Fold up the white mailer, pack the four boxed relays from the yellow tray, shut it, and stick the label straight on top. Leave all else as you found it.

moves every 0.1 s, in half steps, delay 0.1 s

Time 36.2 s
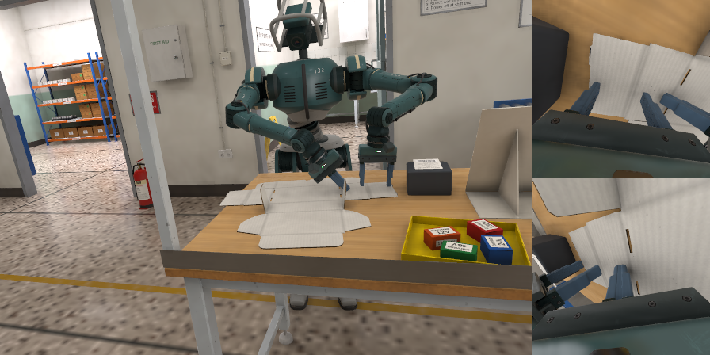C517 R555602537560580491421561511000e469538590 L577598533491600501401491514072e636531582

hold
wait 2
L503506495
hold
hold
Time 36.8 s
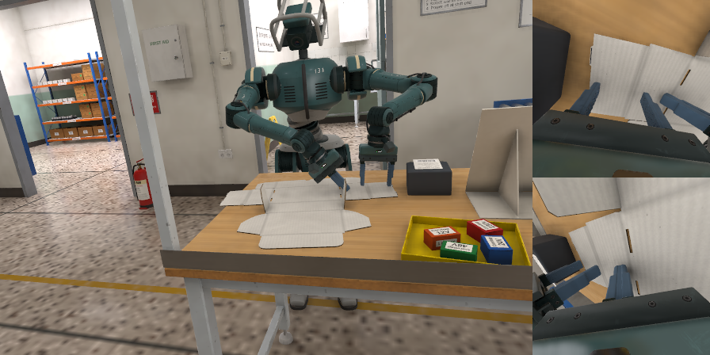C517 R555602537560580491421561511000e469538590 L577598532491600501401491513072e636531583

hold
L517472495
L532444494
L526456493
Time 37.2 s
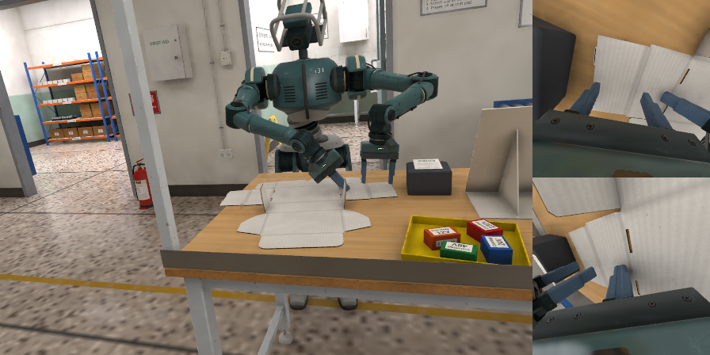C517 R555602537560580491421561511000e469538590 L578596532491600501401491514072e637530583

L511486496
hold
hold
R506526499 L499538494
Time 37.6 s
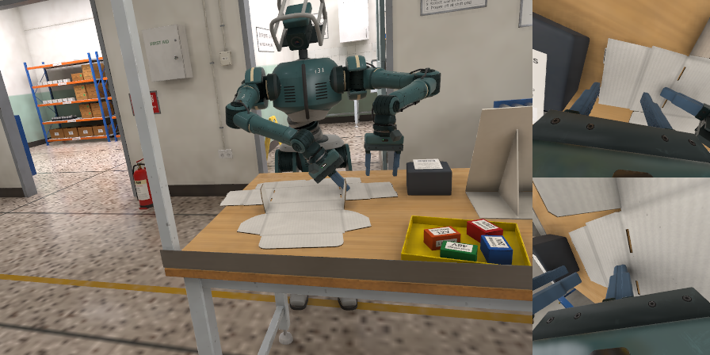C517 R555602537560580491421561511000e469538590 L582590532491600501401491514072e639528584

R507526497 L500568492502502500500
L499566496
L499540496
R502526500 L500518498
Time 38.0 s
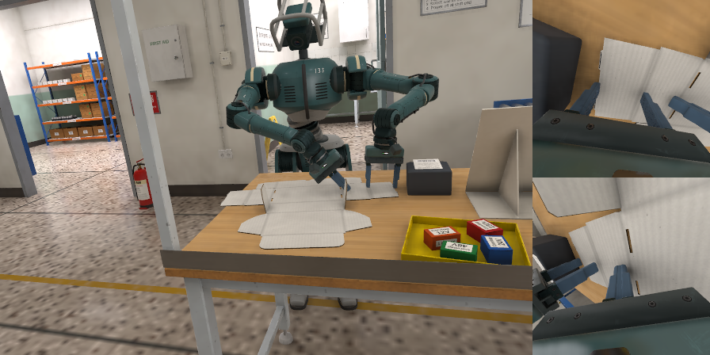C517 R555602536560579491421561511000e470538590 L582600531491600502401490514072e637532583

hold
hold
L488510500
L477506502
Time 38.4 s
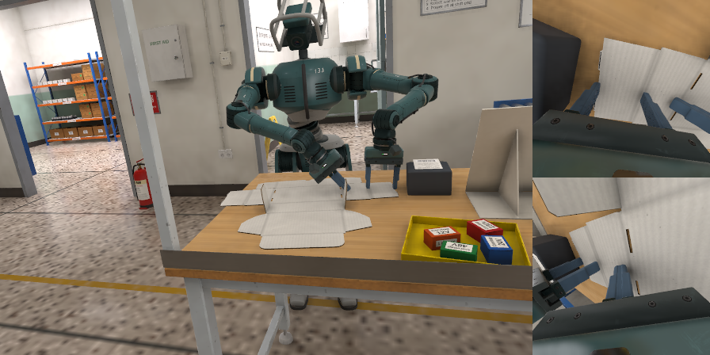C517 R555602536560579491421561511000e470538590 L581601531491600501401491514073e637532583

L475506501
L477504502
L487496502
L492488500
